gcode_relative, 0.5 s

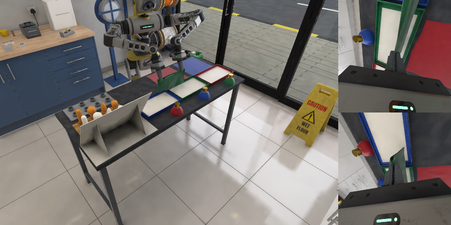R 538 -78 153, 33 10 -94, -90 -25 -34, 3. L 485 116 153, 33 9 -94, -90 -26 -35, 3. Base. Camera 1785 -609 967, -69 33 -64, 43 90 0

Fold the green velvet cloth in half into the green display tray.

T1 G91 G1 X30.5 Y58.3 Z-0.7 A1.1 B-5.2 C0.3 S5.5
T2 G91 G1 X29.5 Y57.7 Z-1.0 A1.2 B-5.0 C0.2 S1.9
